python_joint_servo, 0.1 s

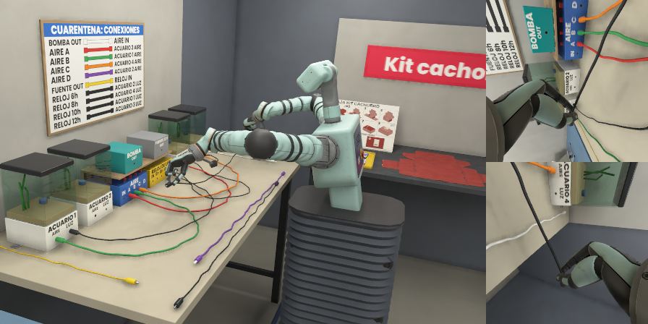R joints 80 90 -66 120 74 -106 72, 540 -425 960, 1 -70 -71, 100 1 0, 0, tips 13 32 104, 13 48 104, 6 37 56. L joints 94 95 -84 120 71 -96 70, 536 446 964, 0 71 -71, -100 0 0, 0, tips 13 -30 104, 14 -47 105, 6 -37 56. Torso joints 167. Base. Camera -127 1717 1501, 30 -91 -30, -94 -33 7
right.servo_j([1.397, 1.574, -1.148, 2.101, 1.296, -1.842, 1.256])
right.gripper.move(0.000)
right.move_thumb(0.013, 0.032, 0.104)
right.move_index(0.013, 0.048, 0.104)
right.move_middle(0.006, 0.037, 0.056)
left.servo_j([1.634, 1.660, -1.460, 2.087, 1.247, -1.679, 1.220])
left.gripper.move(0.000)
left.move_thumb(0.013, -0.030, 0.104)
left.move_index(0.014, -0.047, 0.105)
left.move_middle(0.006, -0.037, 0.056)
torso.move(0.167)
base.move(0.000, 0.000, 0.000)

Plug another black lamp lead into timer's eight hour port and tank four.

right.servo_j([1.401, 1.578, -1.148, 2.112, 1.302, -1.853, 1.264])
right.move_thumb(0.013, 0.035, 0.104)
right.move_index(0.014, 0.046, 0.104)
left.servo_j([1.632, 1.670, -1.460, 2.095, 1.244, -1.673, 1.219])
left.move_thumb(0.013, -0.033, 0.103)
left.move_index(0.014, -0.044, 0.104)
left.move_middle(0.005, -0.037, 0.056)
base.move(0.019, -0.015, 0.000)
